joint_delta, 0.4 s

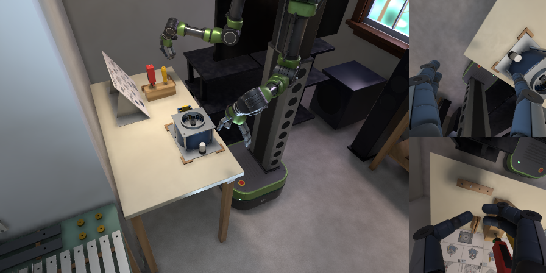R joints 35 0 98 -22 -65 -144, 422 -506 982, 0 1 -100, -37 93 1, 14, tips 0 -16 130, 12 15 130, -12 15 131. L joints 33 -6 114 42 -105 100, 402 341 1040, 0 0 -100, 50 -86 1, 126, tips 0 75 146, 12 -74 146, -12 -74 147. Torso joints 823. Base. Camera 857 1047 1867, -29 -64 -71, -91 41 1

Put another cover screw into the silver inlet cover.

R522545264442679593501t500499500i500500500m500500500 L500500500500500500499t500500500i500500500m500500500
